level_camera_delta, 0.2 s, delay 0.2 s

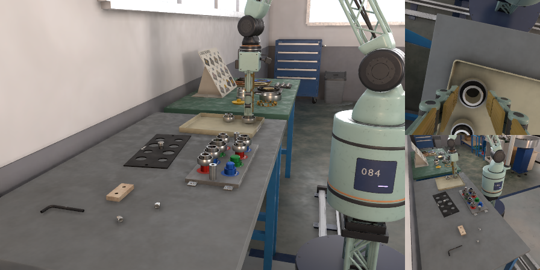R 196 348 1563, 0 100 0, -23 0 -97, 55. Base. Camera 1218, 0 29 96, 100 1 0

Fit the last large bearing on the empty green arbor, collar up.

R500510500 B500500500
